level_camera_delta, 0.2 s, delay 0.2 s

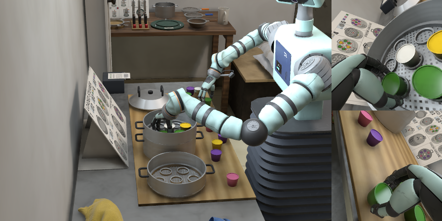R 211 955 2052, 0 100 0, -74 0 -68, 39, tips 13 12 105, 18 64 105, 3 63 105. L 0 876 1574, 0 100 0, 68 -1 -73, 46, tips 12 -9 105, 18 -67 106, 3 -67 105. Base. Camera 999, 1 44 90, 100 -1 0

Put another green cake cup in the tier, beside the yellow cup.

R499485498499504501483t500508499i500495499m500497499 L521462507500505500511t500504500i500493500m500493500
